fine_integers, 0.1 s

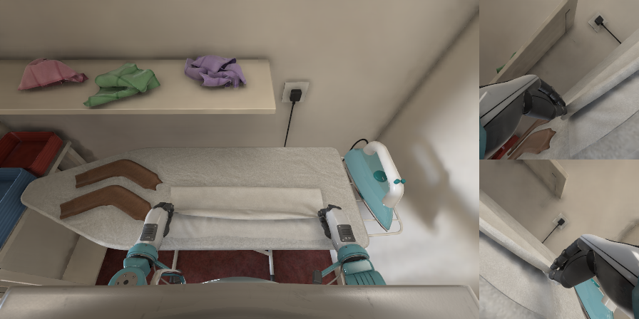R 327 -243 925, 57 0 -82, 82 -1 57, 0, tips 16 36 124, 21 47 124, 4 44 124. L 329 205 924, 57 0 -82, -82 0 -57, 0, tips 16 -47 124, 20 -60 124, 5 -50 125. Base. Head 0 54. Camera 97 0 1527, 58 0 -81, 0 -100 0
32663,-24320,92497,18815,18676,5860,0,1568,3554,12355,2102,4737,12411,367,4399,12393,32912,20475,92447,-18723,18806,-5895,0,1618,-4672,12366,2015,-5983,12418,471,-4988,12510,0,0,0,-10,9497

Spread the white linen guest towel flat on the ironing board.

31960,-24320,91847,18699,18583,5999,0,1848,6434,11053,1952,3088,11563,491,3658,11960,32181,20541,91817,-18571,18689,-5984,30,1894,-7470,10868,1980,-4373,11786,499,-3957,11949,2,0,0,-4,9495
